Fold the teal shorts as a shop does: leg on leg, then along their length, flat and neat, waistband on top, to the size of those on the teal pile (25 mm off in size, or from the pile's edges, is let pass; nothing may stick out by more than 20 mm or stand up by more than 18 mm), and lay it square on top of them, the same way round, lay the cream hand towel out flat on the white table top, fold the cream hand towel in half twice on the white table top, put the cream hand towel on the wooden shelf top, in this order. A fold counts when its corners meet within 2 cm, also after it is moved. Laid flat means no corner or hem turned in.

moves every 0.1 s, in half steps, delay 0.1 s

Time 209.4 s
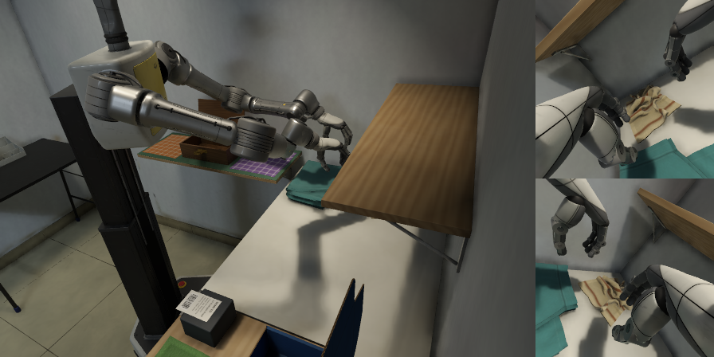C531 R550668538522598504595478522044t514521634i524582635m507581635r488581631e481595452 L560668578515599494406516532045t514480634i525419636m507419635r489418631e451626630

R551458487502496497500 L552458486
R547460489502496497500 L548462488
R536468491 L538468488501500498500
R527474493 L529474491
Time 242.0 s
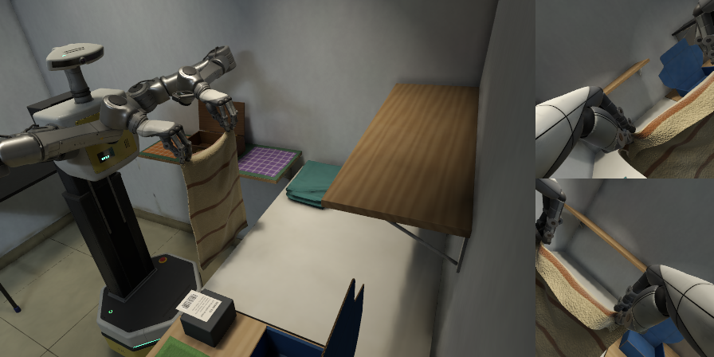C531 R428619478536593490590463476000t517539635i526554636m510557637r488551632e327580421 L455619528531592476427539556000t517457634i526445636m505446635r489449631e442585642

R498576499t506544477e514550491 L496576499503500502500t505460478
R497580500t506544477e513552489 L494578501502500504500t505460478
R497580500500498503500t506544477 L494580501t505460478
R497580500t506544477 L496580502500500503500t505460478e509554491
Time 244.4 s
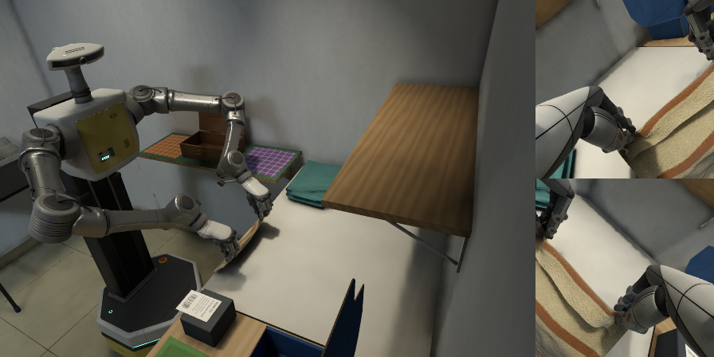C531 R449707466507600498597492477000t517539635i526554636m510557637r488551632e350626427 L476707516506600495421508561000t517457634i526445636m505446635r489449631e448629619

R550532475503500507500t506544477e543512533 L548532475505500506500t505460478
R544526477501500506500t506544477e544508534 L544524477504500505500t505460478
R532516483499500504500t506544477 L532516483t505460478
R521508488t506544477 L521510488502498501500t505460478
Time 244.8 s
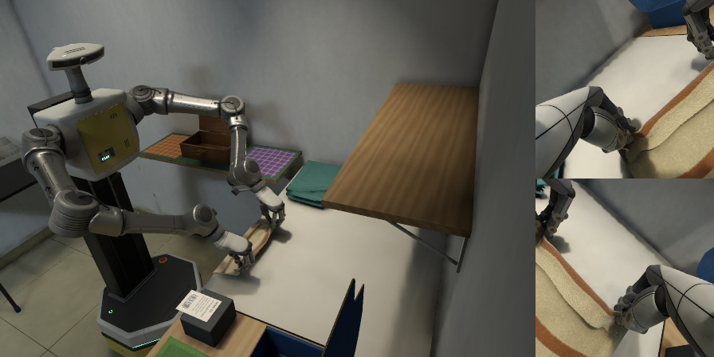C531 R460715460501600500597499477000t517539635i526554636m510557637r488551632e359628434 L486715511501600499421501561000t517457634i526445636m505446635r489449631e448631609

R509502494t506544477 L509502494t505460478
R500500500500500500500t506544477 L501498498t505460478
Rt506544477 Lt505460478
Rt506544477 Lt505460478
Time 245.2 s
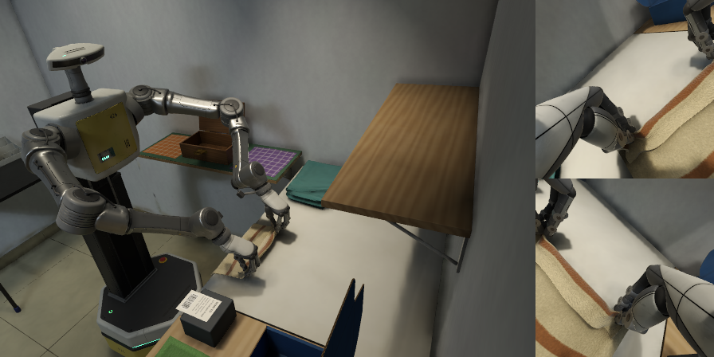C531 R463716458500600500597500477000t517539635i526554636m510557637r488551632e362628436 L489716509500600500421500561000t517457634i526445636m505446635r489449631e448631605

Rt506544477 Lt505460478
Rt506544477 Lt505460478
Rt506544477 Lt505460478
Rt506544477 Lt505460478
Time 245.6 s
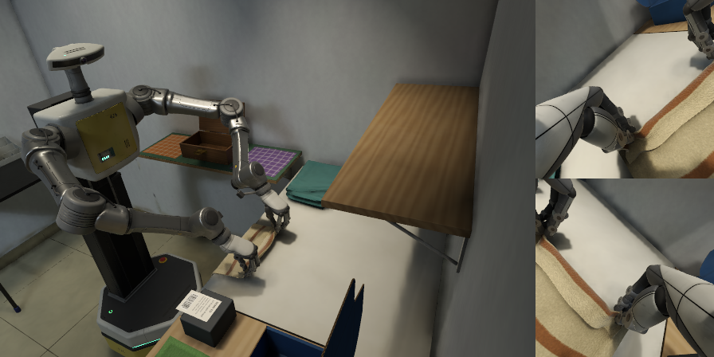C531 R463716459500600500597500477000t517539635i526554636m510557637r488551632e362628436 L489716509500600500421500561000t517457634i526445636m505446635r489449631e448632605

Rt506544477 Lt505460478
Rt506544477 Lt505460478
Rt506544477 Lt505460478
Rt506544477 Lt505460478
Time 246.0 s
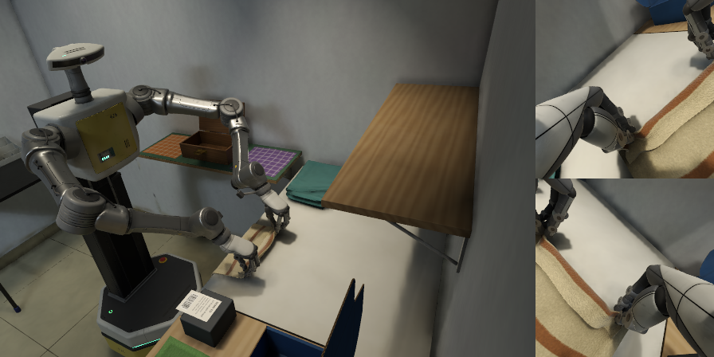C531 R463716459500600500597500477000t517539635i526554636m510557637r488551632e362628436 L489716509500600500421500561000t517457634i526445636m505446635r489449631e448632605

Rt506544477 Lt505460478
Rt506544477 Lt505460478
Rt506544477 Lt505460478
Rt506544477 Lt505460478
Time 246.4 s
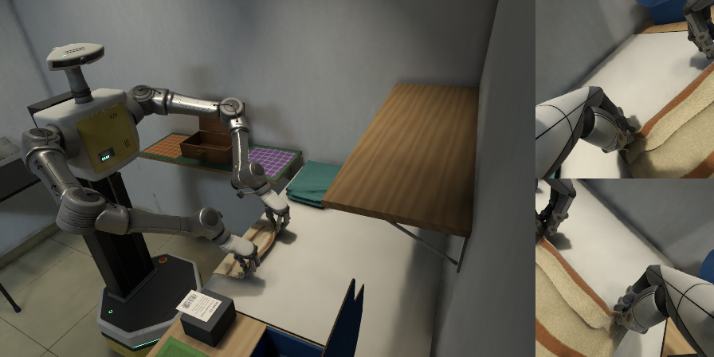C531 R463716459500600500597500477000t517539635i526554636m510557637r488551632e362628436 L489716509500600500421500561000t517457634i526445636m505446635r489449631e448632605

Rt506544477 Lt505460478
Rt506544477 Lt505460478
Rt506544477 Lt505460478 B502500500
Rt506544477 Lt505460478 B506500500
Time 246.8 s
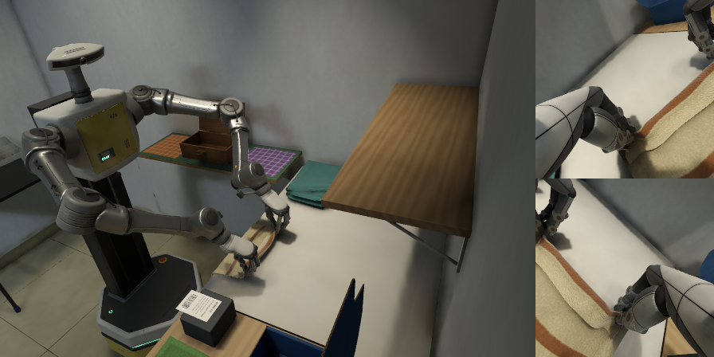C531 R463716459500600500597500477000t517539635i526554636m510557637r488551632e362628436 L489716509500600500421500561000t517457634i526445636m505446635r489449631e448632605

Rt506544477 Lt505460478 B513500500
Rt506544477 Lt505460478 B519500500
Rt506544477 Lt505460478 B525500500
Rt506544477 Lt505460478 B531500500
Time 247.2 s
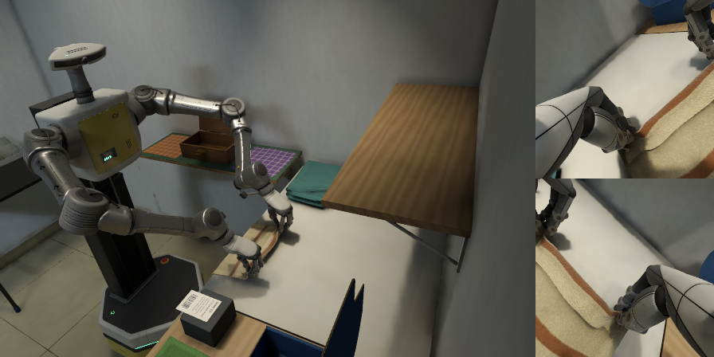C531 R467716456500600500597500477000t517539635i526554636m510557637r488551632e366628434 L494716507500600500421500561000t517457634i526445636m505446635r489449631e452632603

Rt506544477 Lt505460478 B536500501
Rt506544477 Lt505460478 B540500501
Rt506544477 Lt505460478 B544500500
Rt506544477 Lt505460478 B547500500
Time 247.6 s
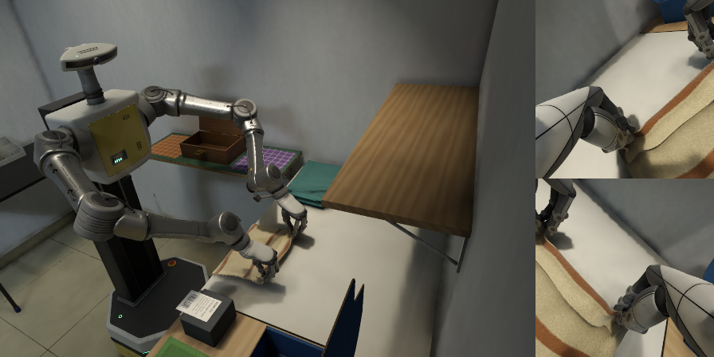C531 R481716450500600500597500477000t517539635i526554636m510557637r488551632e380628427 L507716500500600500420500561000t517457634i526445636m505446635r489449631e465632596

Rt506544477 Lt505460478 B549500501
Rt506544477 Lt505460478 B550500501
Rt506544477 Lt505460478 B551500500
Rt506544477 Lt505460478 B550500500
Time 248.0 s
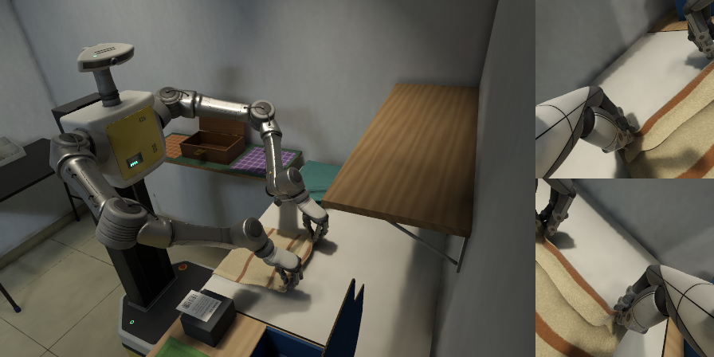C531 R500716440500600500597500477000t517539635i526554636m510557637r488551632e398628418 L526717491500600500420500560000t517457634i526445636m505446635r489449631e484632587

Rt506544477 Lt505460478 B549500501
Rt506544477 Lt505460478 B547500501
Rt506544477 Lt505460478 B544500500
Rt506544477 Lt505460478 B540500500
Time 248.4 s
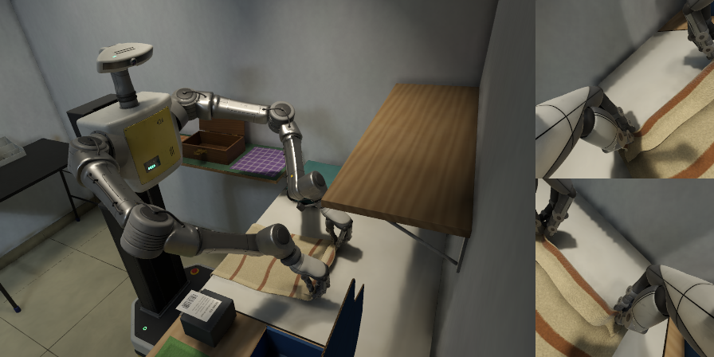C531 R519716431500600500597500477000t517539635i526554636m510557637r488551632e417628408 L545717482500600500420500560000t517457634i526445636m505446635r489449631e502631578

Rt506544477 Lt505460478 B536500500
Rt506544477 Lt505460478 B531500500
Rt506544477 Lt505460478 B525500500
Rt506544477 Lt505460478 B519500501
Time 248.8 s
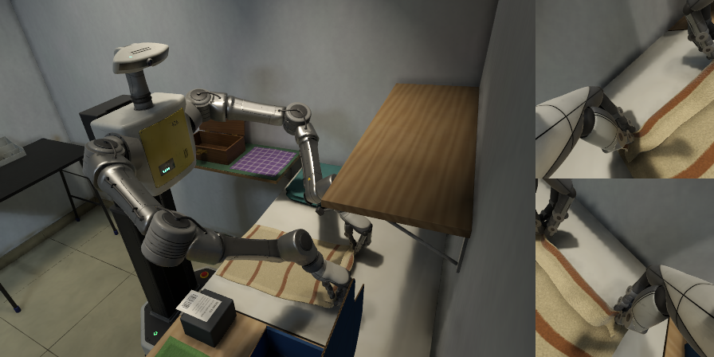C531 R533717424500600500597500477000t517539635i526554636m510557637r488551632e431628401 L559717474500600500420500560000t517457634i526445636m505446635r489449631e516631570

Rt506544477 Lt505460478 B513500501
Rt506544477 Lt505460478 B507500500
Rt506544477 Lt505460478
R497498500t506544477 Lt505460478
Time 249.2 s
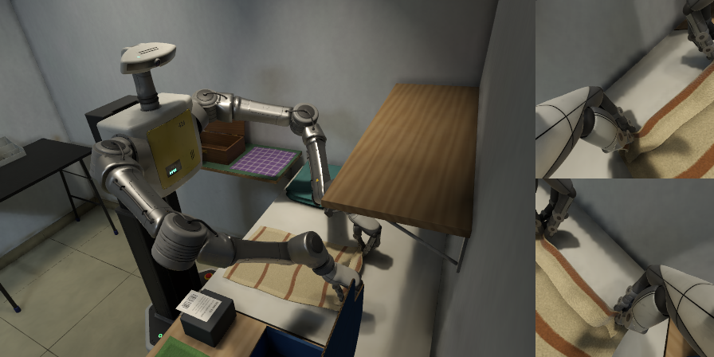C531 R538716421500600500597500477000t517539635i526554636m510557637r488551632e436628398 L564717472500600500420500560000t517457634i526445636m505446635r489449631e522631568

Rt506544477 Lt505460478
Rt506544477 Lt505460478
Rt506544477 Lt505460478
Rt506544477 Lt505460478
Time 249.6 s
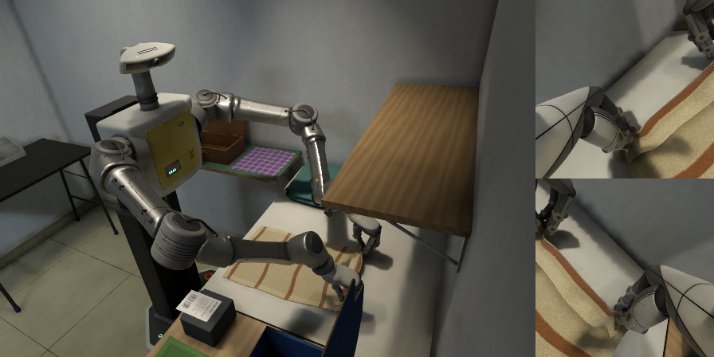C531 R538716421500600500597500477000t517539635i526554636m510557637r488551632e437628398 L564716472500600500420500560000t517457634i526445636m505446635r489449631e522631568

Rt506544477 Lt505460478
Rt506544477 Lt505460478
Rt506544477 Lt505460478
Rt506544477 Lt505460478
Rt505538481i494480490m496487492r500502500 Lt504465482i494521490m501508495r500497500
R500500500t502518492i498499499m497498496r500508500 L500500500t501485493i497505497m502497498r500491500
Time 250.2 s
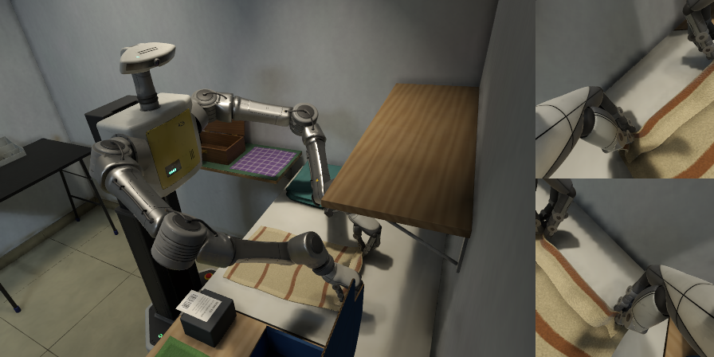C531 R538716421500600500597500477000t517539635i526554636m510557637r488551632e437628398 L564716472500600500420500560000t517457634i526445636m505446635r489449631e522632568

Rt499496499i499512500m497511499r500522502 Lt498508499i500488499m501487500r500478502
R500500500t498489499i500516499m497513499r500516500 L500500500t497515500i500484500m501487500r500484501
Rt498486500i499517498m498514499r500509499 L500500500t497519501i499483499m500483501r500491499
R500500500t498490500i500510499m499508499r500505499 L500500500t498512501i499491500m500490501r500496499
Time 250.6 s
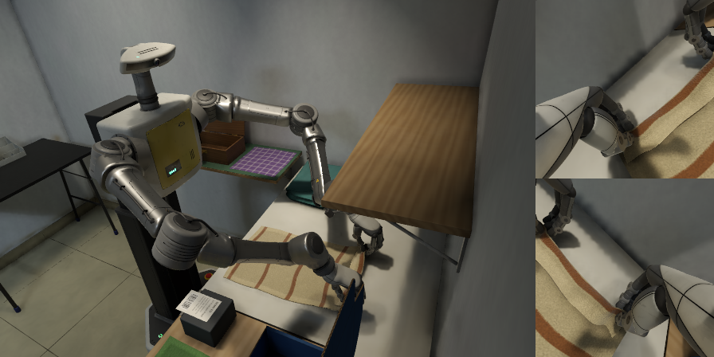C531 R538717421500600500597500477012t516537634i525564636m507566635r488569633e437628398 L564717472500600500420500560010t517461633i526435635m506436635r489431633e522632567

R501500498t499497500i500503500m499503500 L500498500t499504500i500498499m500495500
R501500498r500503500 L500498500t500499500i500502500
Rm500499501 L501500498m500501500
R500500500i500499500
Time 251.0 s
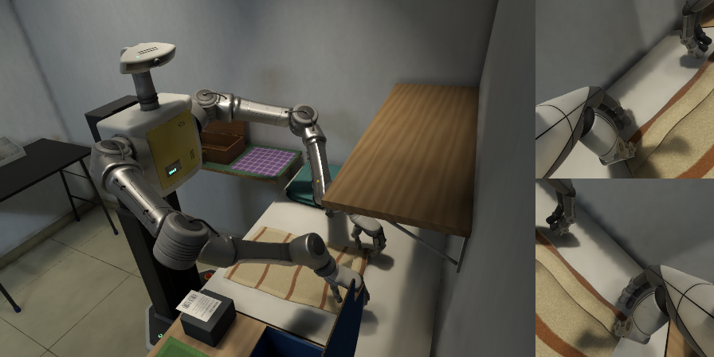C531 R539717420500600500597500477030t515528634i525574635m506574635r488573632e437629399 L565717471500600500420500560030t515473634i525427635m506426635r489427632e522632567

L502500501
hold
hold
L496496502
